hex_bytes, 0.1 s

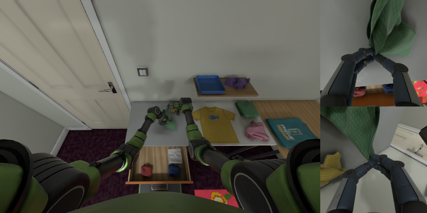R 79 821 561, -70 64 31, -71 -68 -21, 0, tips 0 -1 143, 12 3 146, -12 5 146. L 30 891 431, 3 99 11, 98 -1 -20, 0, tips 0 7 143, 12 -5 146, -12 -5 147. Base. Head 0 55. Camera 1757, 0 82 57, 100 0 0

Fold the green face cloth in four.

7E682D7CE8197AE82FFFF8008008008008008008008008008337A078F82C882898FFF800800800800800800800800800800800800800800
